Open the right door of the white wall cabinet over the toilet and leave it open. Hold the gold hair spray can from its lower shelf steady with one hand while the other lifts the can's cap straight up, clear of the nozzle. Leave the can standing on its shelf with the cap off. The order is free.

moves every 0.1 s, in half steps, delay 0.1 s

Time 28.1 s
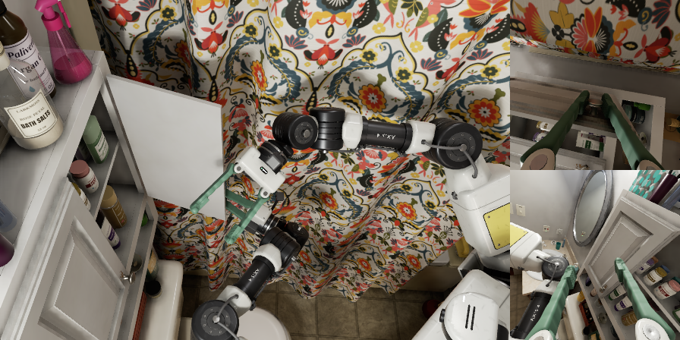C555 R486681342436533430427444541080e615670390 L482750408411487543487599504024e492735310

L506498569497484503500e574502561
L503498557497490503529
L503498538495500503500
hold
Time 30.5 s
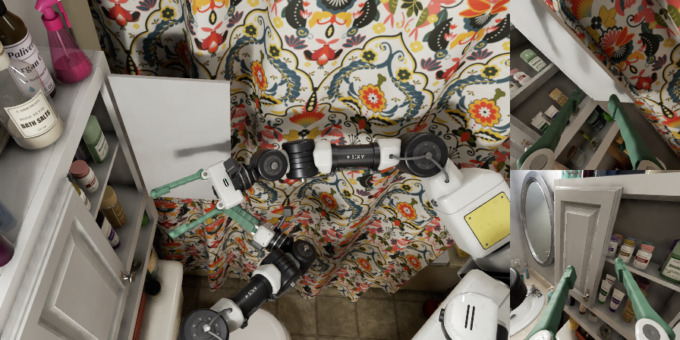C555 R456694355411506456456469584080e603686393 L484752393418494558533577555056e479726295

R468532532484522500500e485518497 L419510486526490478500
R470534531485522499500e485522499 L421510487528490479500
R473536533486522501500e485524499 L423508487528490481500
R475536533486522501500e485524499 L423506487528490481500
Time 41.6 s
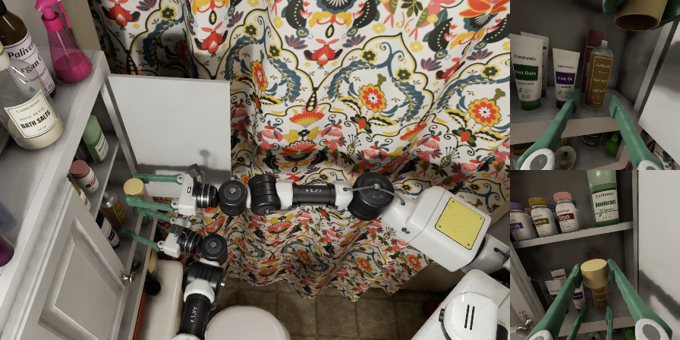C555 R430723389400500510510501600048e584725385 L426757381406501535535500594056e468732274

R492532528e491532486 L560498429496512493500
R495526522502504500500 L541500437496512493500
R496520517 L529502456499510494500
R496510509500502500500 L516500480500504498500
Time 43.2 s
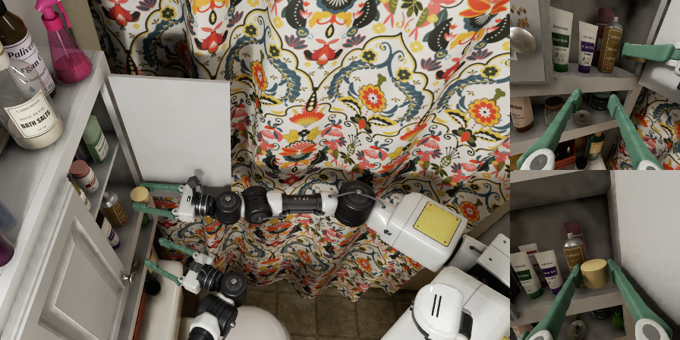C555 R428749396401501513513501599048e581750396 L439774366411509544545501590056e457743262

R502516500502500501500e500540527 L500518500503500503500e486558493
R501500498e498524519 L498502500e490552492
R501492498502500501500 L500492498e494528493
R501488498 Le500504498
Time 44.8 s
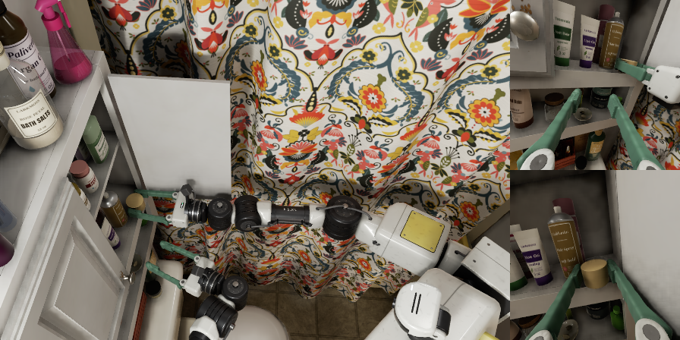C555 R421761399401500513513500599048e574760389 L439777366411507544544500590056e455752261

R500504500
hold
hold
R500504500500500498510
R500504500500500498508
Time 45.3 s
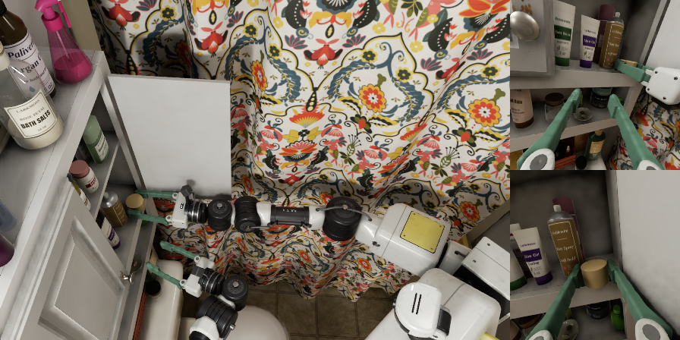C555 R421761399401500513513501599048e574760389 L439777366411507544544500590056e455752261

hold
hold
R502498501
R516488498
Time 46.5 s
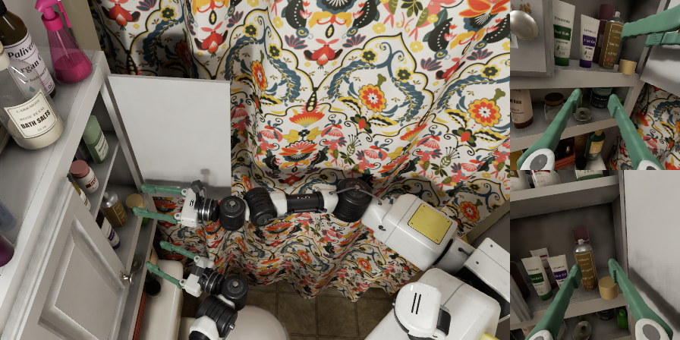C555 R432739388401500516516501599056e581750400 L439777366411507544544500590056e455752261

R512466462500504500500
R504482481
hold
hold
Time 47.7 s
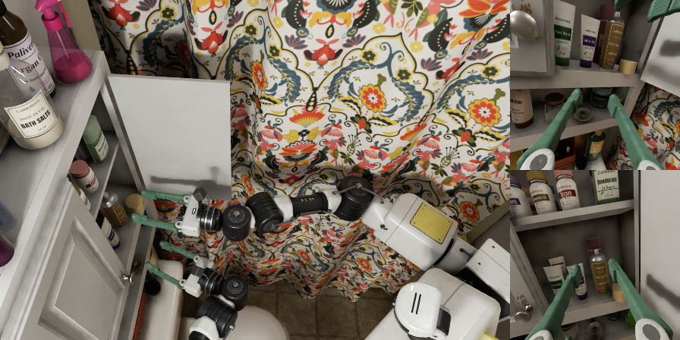C555 R434732382402500518518501598056e580748399 L439777366411507544544500590056e455752261

hold
hold
hold
hold
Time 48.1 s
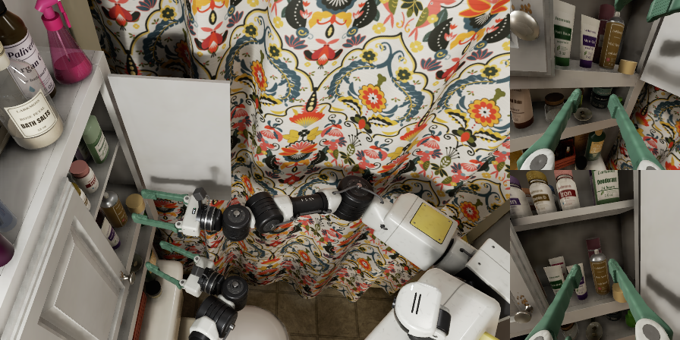C555 R434732382402500518518501598056e580748399 L439777366411507544544500590056e455752261

done
